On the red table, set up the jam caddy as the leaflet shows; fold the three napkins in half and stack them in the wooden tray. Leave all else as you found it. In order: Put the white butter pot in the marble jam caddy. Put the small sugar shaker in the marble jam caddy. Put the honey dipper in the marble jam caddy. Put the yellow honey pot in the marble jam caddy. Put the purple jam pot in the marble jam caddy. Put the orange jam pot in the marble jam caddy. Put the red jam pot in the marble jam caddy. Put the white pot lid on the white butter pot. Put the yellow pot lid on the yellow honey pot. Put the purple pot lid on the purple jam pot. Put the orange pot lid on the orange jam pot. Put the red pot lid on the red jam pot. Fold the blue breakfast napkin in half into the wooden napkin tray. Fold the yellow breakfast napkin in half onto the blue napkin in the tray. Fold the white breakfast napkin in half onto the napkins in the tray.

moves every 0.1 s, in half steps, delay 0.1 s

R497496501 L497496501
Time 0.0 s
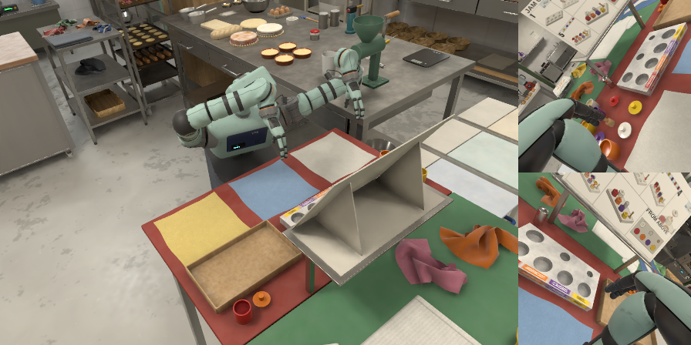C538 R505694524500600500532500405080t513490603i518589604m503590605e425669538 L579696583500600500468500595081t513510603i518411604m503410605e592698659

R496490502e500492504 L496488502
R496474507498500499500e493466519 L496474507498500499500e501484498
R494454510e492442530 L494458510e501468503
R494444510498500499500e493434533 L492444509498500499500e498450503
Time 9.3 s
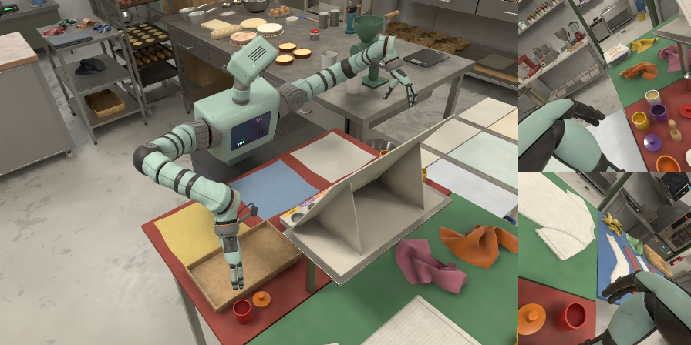C538 R472710408500600500511500401065t513501605i518579605m504579605e408661476 L622685571483597482422498562081t513510603i518411604m503410605e588685649

L545570438496490514500e530544441
L530570420499494509500e531540428
L516564405501498505500e527528421
L505554396506502501500e523516412
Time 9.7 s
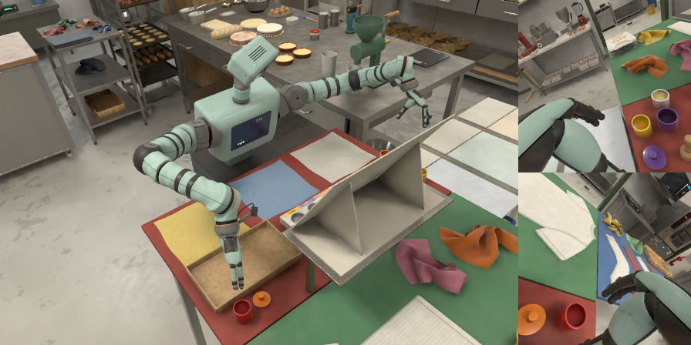C538 R472710408500600500511500401065t513501605i518579605m504579605e408661476 L631701555474594480418490557081t513510603i518411604m503410605e595693635

L495542393507504495500e520506405
L486530392508506491500e513494410
L480516398510506487500e507480412
L479502409511506481500e502474413
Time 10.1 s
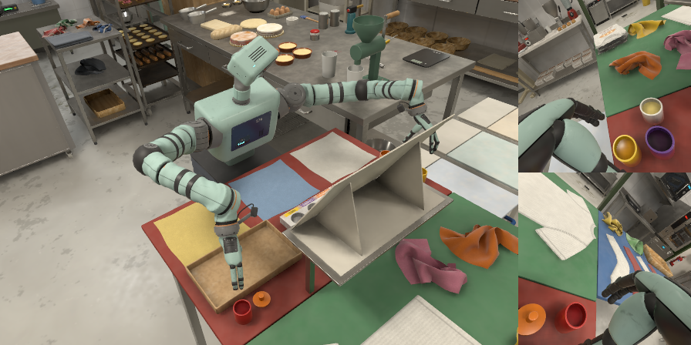C538 R472710408500600500511500401065t513501605i518579605m504579605e408661476 L630711532476596488420488559081t513510603i518411604m503410605e598691615

L481494422510506478500e497472422
L483488434508506479500e493470436
L486484448507504481500e492470447
Re510496499 L491480460506502482500e490474457
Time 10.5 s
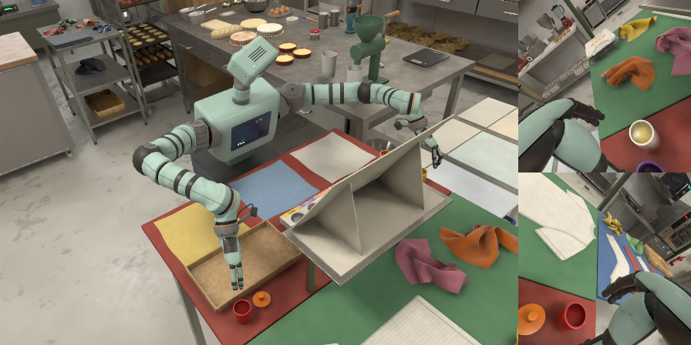C538 R471710408500600500511500401065t513501605i518579605m504579605e408661476 L627710515490599497422494562081t513510603i518411604m503410605e596683601

L494482471504502486500e492482463
L496486484502502489500e493488480
hold
hold
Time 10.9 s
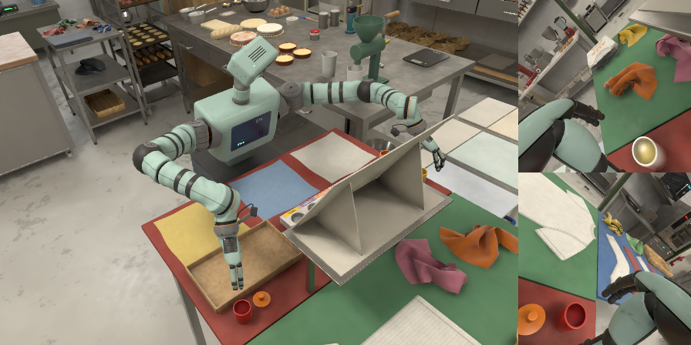C538 R471710408500600500511500401065t513501605i518579605m504579605e408660476 L626707509500600500422500563081t513510603i518411604m503410605e595680596

hold
hold
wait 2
L498494503
hold
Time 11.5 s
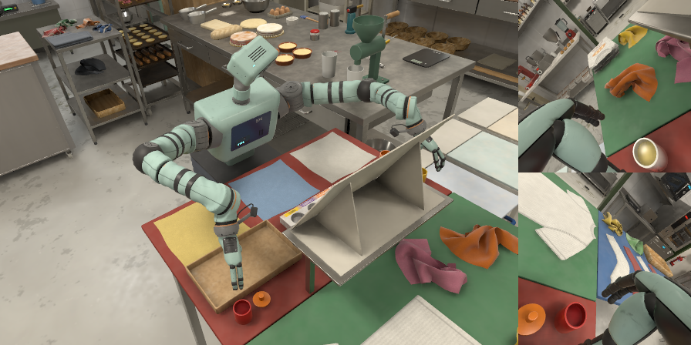C538 R471710408500600500511500401065t513501605i518579605m504579605e408660476 L626707509500600500422500563081t513510603i518411604m503410605e595680597

L498494503
hold
hold
hold
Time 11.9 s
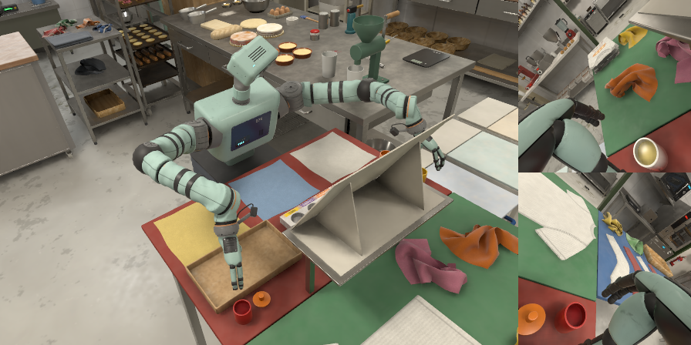C538 R471710408500600500511500401065t513501605i518579605m504579605e408660476 L626707510500600500422500563081t513510603i518411604m503410605e595680597

L500508500t500498500i500501500m500501500
L501520498501500498500t500492502i500505501m500503500
L503530495t500496501i500504501m500505500
L504538493t500492501i500505501m500502500
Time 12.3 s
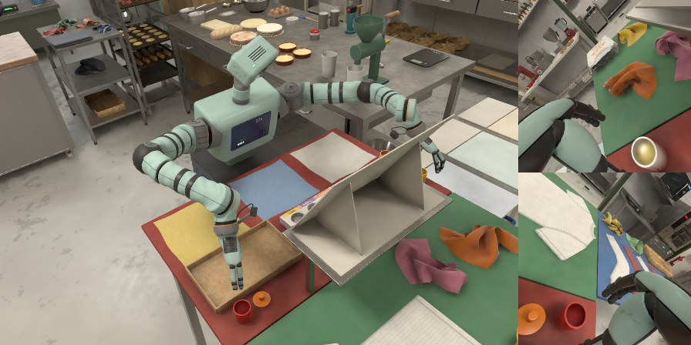C538 R471710408500600500511500401065t513501605i518579605m504579605e408660476 L627711509500600500422500563079t513505605i518415605m503413605e595682596

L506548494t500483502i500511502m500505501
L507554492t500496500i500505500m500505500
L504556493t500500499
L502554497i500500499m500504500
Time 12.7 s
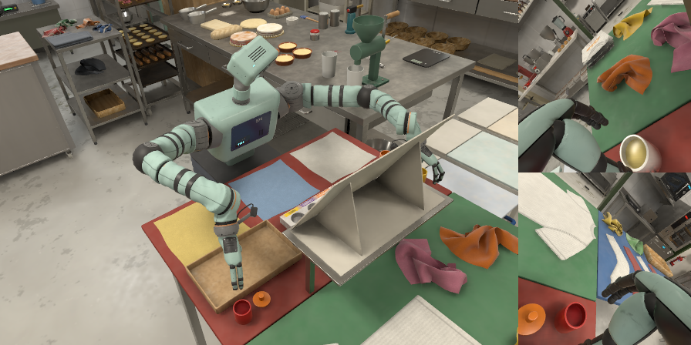C538 R472710408500600500511500401065t513501605i518579605m504579605e408660476 L628724507500600501422500563065t513497605i518422606m504419605e595688595

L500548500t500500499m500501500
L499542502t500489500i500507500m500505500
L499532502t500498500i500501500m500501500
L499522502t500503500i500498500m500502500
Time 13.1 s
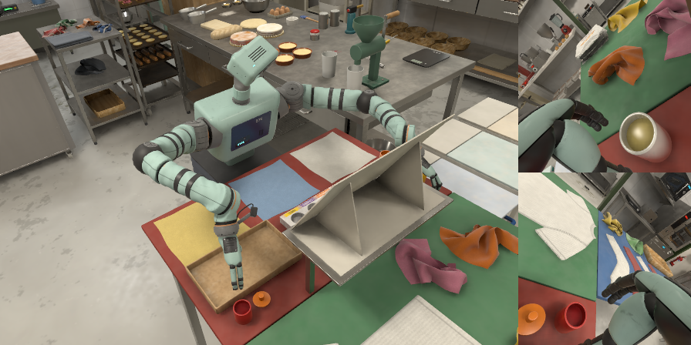C538 R471710408500600500511500401065t513501605i518579605m504579605e408660476 L628734506500600500422500563057t513493605i518426606m504422605e595693595

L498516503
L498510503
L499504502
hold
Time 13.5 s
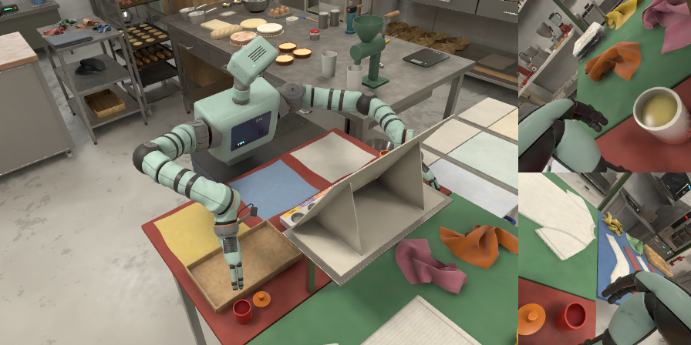C538 R471710408500600500511500401065t513501605i518579605m504579605e408660476 L629737506500600500422500563064t513499605i518422606m504423605e595694595

hold
hold
L497496501500506500500m500499500
L495494497500512500500t500501500i500499500
L494494494500516500500
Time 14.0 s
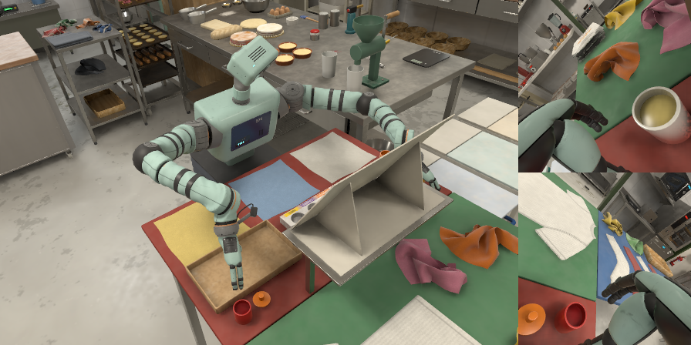C538 R471710408500600500511500401065t513501605i518579605m504579605e408660476 L628737506500600500424500565064t513499605i518422606m504422605e595694595

L493496492500520500500t500502500i500499500m500498500
L491496488500524500500i500499500
L491494488500528500500t500502500i500498500m500498500
L491494488498530499500
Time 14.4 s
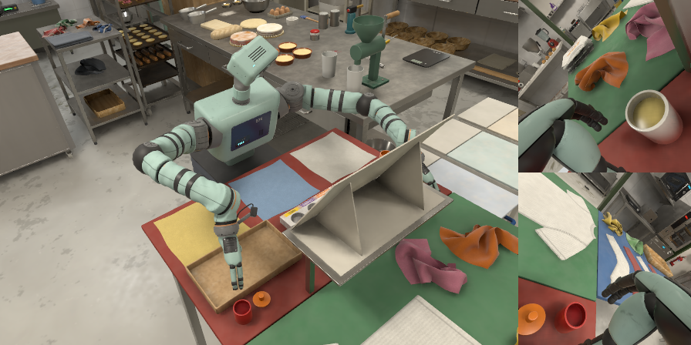C538 R471710408500600500511500401065t513501605i518579605m504579605e408660476 L627736503500600501436500577068t513501605i518421606m504420605e595695594

L488494489497530501500t500502500i500498500m500498500
L490496490499530502500m500499500
L488496489500528500500t500501500i500501500
L480496486500520500500t500499500i500501500
